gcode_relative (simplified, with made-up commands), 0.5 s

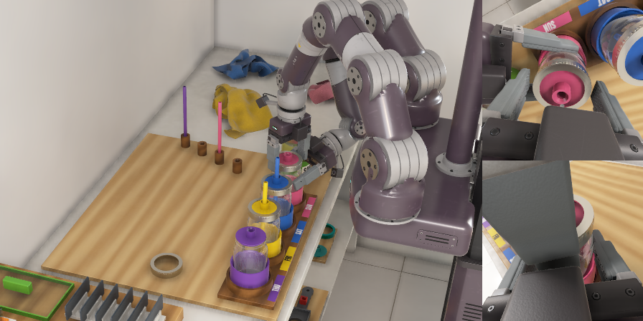R 334 -134 106, 59 73 -34, 78 -63 0, 74. L 335 -130 156, 0 -1 -100, 57 82 -1, 86. Base. Camera -24 1515 1211, 24 -81 -53, -96 -29 2

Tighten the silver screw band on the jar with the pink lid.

T1 G91 G1 X0.2 Y-0.5 Z0.4 A0.0 B0.0 C0.0 S64.2
T2 G91 G1 X0.9 Y-1.0 Z0.5 A0.0 B0.0 C10.0 S85.6
